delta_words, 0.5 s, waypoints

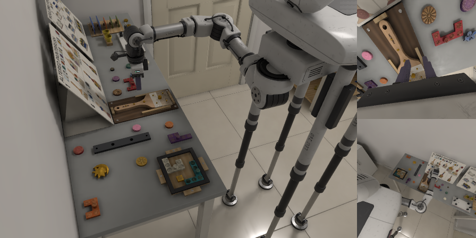R -157 822 1033, 0 100 0, -17 0 98, 32. Base. Camera 904, 1 70 71, 100 -2 0

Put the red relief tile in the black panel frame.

R left 37 down 17 away 89 cw 1 open 1 B500500500
